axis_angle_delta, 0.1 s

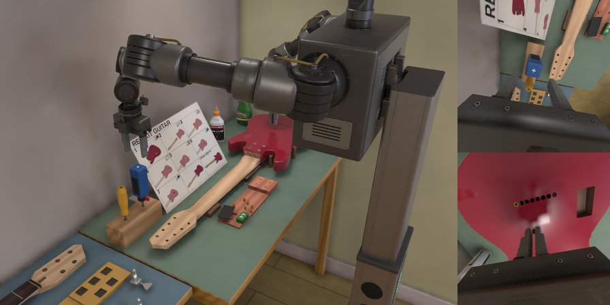R 502 -527 110, 0 0 -100, -100 2 0, 7. L 634 209 286, 0 0 -100, -100 2 0, 60. Base. Camera -228 1084 951, 45 -75 -49, -86 -51 -1

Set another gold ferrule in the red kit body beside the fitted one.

right position: 0.7 -4.0 0.0; rotation: -0.97 -0.25 -0.04 0.3; gripper: 0.0
left position: 0.0 0.0 0.0
base: 0.0 0.0 0.0
